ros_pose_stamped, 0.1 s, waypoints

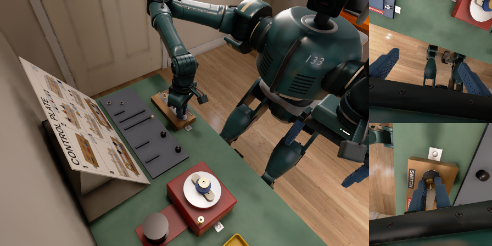R 375 -192 40, 0 0 -100, 95 30 0, 17. L 403 223 295, 0 0 -100, 0 -100 0, 110. Base. Camera 762 209 678, -45 -44 -78, -74 67 5
right_pose: {position: {x: 0.3749, y: -0.1922, z: 0.0399}, orientation: {x: 0.592, y: 0.806, z: 0.000, w: 0.001}}
right_gripper: {position: 0.0165}
left_pose: {position: {x: 0.4029, y: 0.2230, z: 0.2947}, orientation: {x: 1.000, y: 0.000, z: 0.001, w: 0.000}}
left_gripper: {position: 0.1100}
base: {forward: 0.0000, left: 0.0000, turn_left: 0.000}

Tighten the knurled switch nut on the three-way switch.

right_pose: {position: {x: 0.3749, y: -0.1922, z: 0.0401}, orientation: {x: 0.682, y: 0.731, z: 0.000, w: 0.001}}
right_gripper: {position: 0.0000}
left_pose: {position: {x: 0.4029, y: 0.2231, z: 0.2947}, orientation: {x: 1.000, y: 0.000, z: 0.001, w: 0.000}}
base: {forward: -0.0006, left: -0.0001, turn_left: 0.000}
